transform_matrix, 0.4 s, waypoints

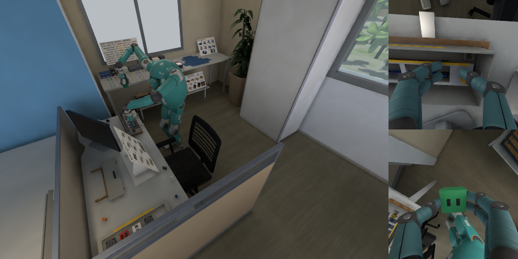R 243 -470 960, 0 -1 -100, -90 -43 0, 42, tips 0 -29 145, 12 29 146, -12 29 146. L 521 104 807, -2 0 -100, 26 97 0, 30, tips 0 19 143, 12 -29 146, -12 -28 146. Base. Camera 979 1378 1815, -54 -53 -66, -68 73 -3
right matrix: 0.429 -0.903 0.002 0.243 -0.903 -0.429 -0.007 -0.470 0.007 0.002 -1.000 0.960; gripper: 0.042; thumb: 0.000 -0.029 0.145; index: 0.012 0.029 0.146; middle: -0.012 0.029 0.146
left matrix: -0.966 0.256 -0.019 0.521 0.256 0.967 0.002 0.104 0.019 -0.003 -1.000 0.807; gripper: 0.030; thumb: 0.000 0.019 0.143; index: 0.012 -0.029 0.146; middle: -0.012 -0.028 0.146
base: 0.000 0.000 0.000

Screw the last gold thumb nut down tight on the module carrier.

right matrix: 0.429 -0.903 -0.003 0.246 -0.903 -0.429 -0.008 -0.470 0.006 0.006 -1.000 0.960; gripper: 0.027; thumb: 0.000 0.000 0.134; index: 0.012 0.006 0.138; middle: -0.012 0.006 0.139
left matrix: -0.965 0.261 0.007 0.539 0.261 0.965 0.004 0.112 -0.006 0.006 -1.000 0.808; gripper: 0.065; thumb: 0.000 0.053 0.146; index: 0.012 -0.028 0.147
